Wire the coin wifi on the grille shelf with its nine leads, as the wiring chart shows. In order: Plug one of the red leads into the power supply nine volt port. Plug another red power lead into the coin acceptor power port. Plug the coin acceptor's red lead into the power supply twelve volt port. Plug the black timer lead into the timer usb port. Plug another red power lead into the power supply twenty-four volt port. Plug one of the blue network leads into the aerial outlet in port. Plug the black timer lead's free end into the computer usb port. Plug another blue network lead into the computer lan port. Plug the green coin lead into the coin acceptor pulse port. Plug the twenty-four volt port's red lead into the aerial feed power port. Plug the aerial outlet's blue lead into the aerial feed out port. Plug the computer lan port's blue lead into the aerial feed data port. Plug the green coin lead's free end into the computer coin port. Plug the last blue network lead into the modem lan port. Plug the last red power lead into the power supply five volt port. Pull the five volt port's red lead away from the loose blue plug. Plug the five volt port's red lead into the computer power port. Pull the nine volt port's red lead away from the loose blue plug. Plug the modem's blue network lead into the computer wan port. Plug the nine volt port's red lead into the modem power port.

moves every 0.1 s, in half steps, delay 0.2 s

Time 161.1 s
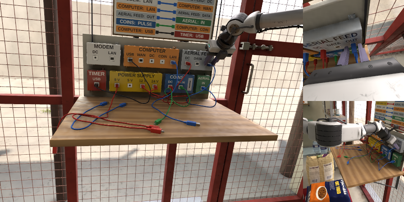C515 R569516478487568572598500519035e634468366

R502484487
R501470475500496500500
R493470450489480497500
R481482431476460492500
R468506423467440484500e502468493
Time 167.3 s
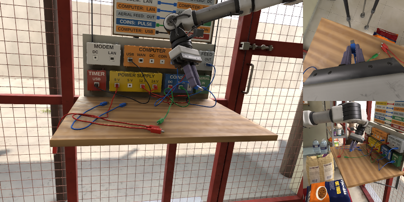C515 R538526403528583452422490438014e600453391

R507418550516590518500e570450431
R509434551515590511500e564474437
R512448552512592508500e557490443
R513460550510592505500e551498449
R513472547507590502500e541496455
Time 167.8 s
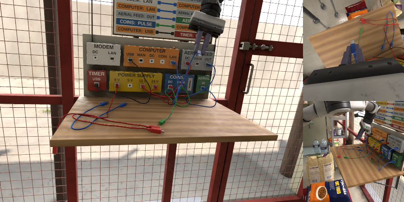C515 R540502415476591465403478511014e621442374

R513484547504590502500e533500462
R515492546500590503500e526500469
R518498543497588503500e518496473
R518504543496586504500e515502481
R519506545495586507500e512510489
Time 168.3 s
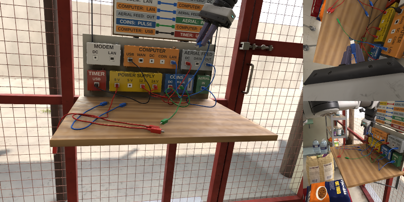C515 R543496428459591501444474579014e631441363

R520510546494586511500e509506492
R522514545494586514500e506504495
R520516546495584518500e504504496
R520520549497582524500e502498496
R523526552501580531500
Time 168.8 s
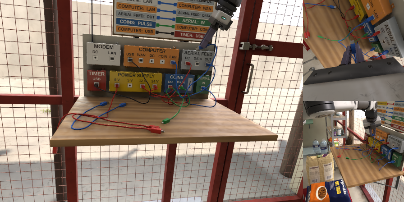C515 R549498440465589528520478595014e634442360

R523528552507578534500e503498494
R524530551512576535500e511536503
R523532552515572532500e511554512
R520538555517562525500e502564526
R513542556516550518500e493566534
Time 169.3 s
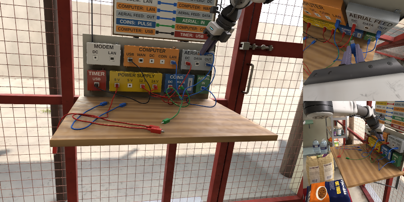C515 R555505455473579556584491554014e635445359

R505542547509530510500e487554533
R500536535504512504500e486536526
R500520518
hold
R500500500
